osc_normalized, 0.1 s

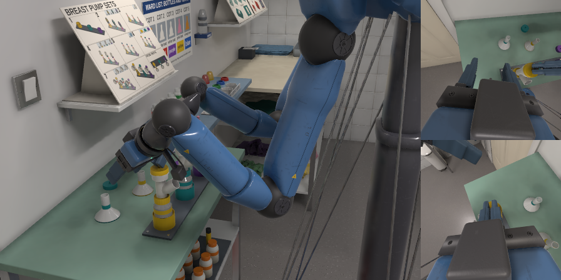R 470 239 1021, 20 73 -65, 97 -26 1, 6. L 492 376 1057, 66 -24 -71, -34 -94 0, 58. Base. Camera 44 1126 1485, 28 -88 -39, -95 -30 -2

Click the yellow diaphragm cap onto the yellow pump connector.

[0.000, 0.000, 0.000, 0.000, 0.000, 0.000, 0.40, 0.000, 0.000, 0.000, 0.000, 0.000, 0.000, -0.23, 0.000, 0.000, 0.000]
